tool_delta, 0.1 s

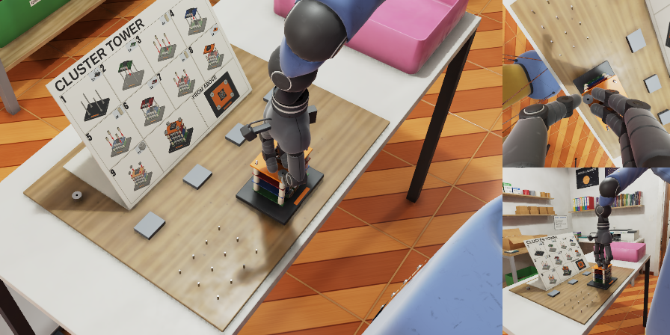R 60 947 748, -1 100 3, -35 -3 94, 16, tips 0 -20 176, 15 18 178, -15 18 178. Camera 1088, 0 78 62, 100 0 0

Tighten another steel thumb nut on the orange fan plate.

R501500506500500500501t500500500i500500500m500500500
